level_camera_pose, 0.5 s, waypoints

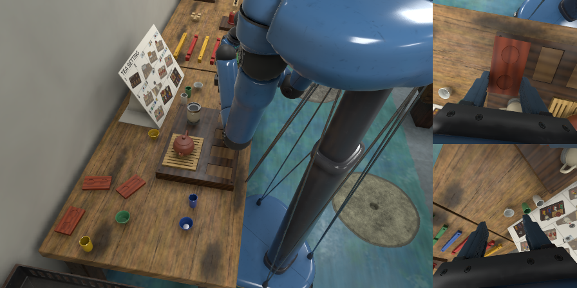R 90 758 1205, -25 95 18, -69 -5 -72, 64. L 105 829 1041, 11 99 13, -16 14 -98, 55. Base. Camera 985, 6 73 68, 100 -8 0
R522689551475595518431495428064 L526707510511599513484514402055 B500500500

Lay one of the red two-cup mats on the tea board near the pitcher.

L526728510512599498485500401048
